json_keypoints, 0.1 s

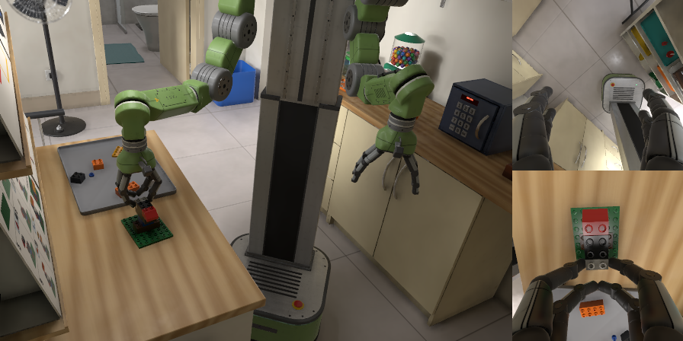R 482 -328 82, 2 0 -100, 76 -65 1, 29, tips 18 -23 146, 18 22 147, -18 7 142, -18 -7 142. L 354 292 204, 0 0 -100, 0 -100 0, 126, tips 18 74 147, 18 -74 147, -18 -74 147, -18 74 147. Base. Camera 1341 169 781, -83 -18 -53, -25 96 7
{"right": {"points": [480.2, -328.0, 201.8, 464.1, -311.8, 81.5, 500.9, -343.7, 82.2], "thumb": [18.4, -22.6, 146.0], "index": [18.4, 22.1, 147.0], "middle": [-18.4, 6.7, 142.2], "ring": [-18.4, -7.0, 142.3]}, "left": {"points": [354.2, 292.0, 324.2, 354.1, 219.0, 204.2, 354.1, 365.1, 204.2], "thumb": [18.4, 74.0, 146.6], "index": [18.4, -74.1, 146.5], "middle": [-18.4, -74.1, 146.5], "ring": [-18.4, 74.1, 146.5]}, "base": [0.0, 0.0, 0.000]}

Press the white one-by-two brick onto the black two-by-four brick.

{"right": {"points": [480.4, -327.1, 203.0, 463.3, -310.7, 82.7, 501.4, -343.6, 83.4], "thumb": [18.4, -22.7, 146.0], "index": [18.4, 23.2, 146.6], "middle": [-18.4, 8.8, 142.2], "ring": [-18.4, -9.0, 142.3]}, "left": {"points": [354.0, 292.1, 324.4, 353.9, 219.0, 204.4, 354.0, 365.1, 204.4]}}
